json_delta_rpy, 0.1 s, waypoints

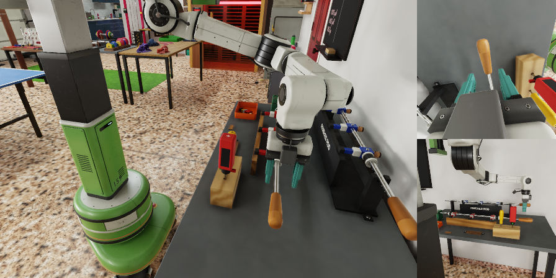R 754 -298 987, 0 0 -100, -100 0 0, 54. Base. Camera 693 -782 1366, -23 83 -50, 96 26 0

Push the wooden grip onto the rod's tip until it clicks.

{"done": true}
